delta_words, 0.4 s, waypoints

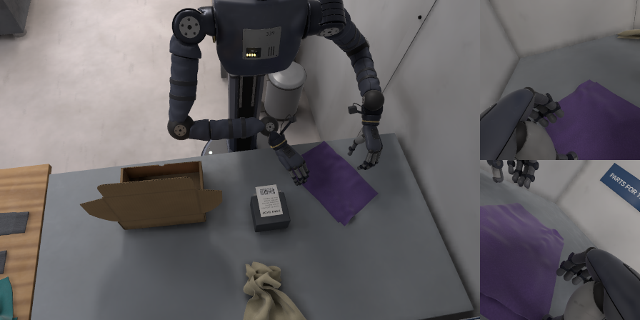R 247 1168 606, 22 94 -25, 62 -34 -71, 60, tips 15 10 124, 21 84 125, 4 85 125, -13 85 122, -28 87 109. L 457 1104 634, -32 91 -25, -39 11 91, 52, tips 15 -13 124, 21 -81 125, 4 -80 125, -12 -80 122, -28 -83 109. Base. Camera 1196, 2 87 49, 100 -3 0

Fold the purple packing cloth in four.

R right 2 up 16 near 2 tipaway 0 open 9t501492500i500500500m500500500r500500500l500500500 L right 0 close 1t500501500i501500500m500501500r500500500l500500500 B500500500
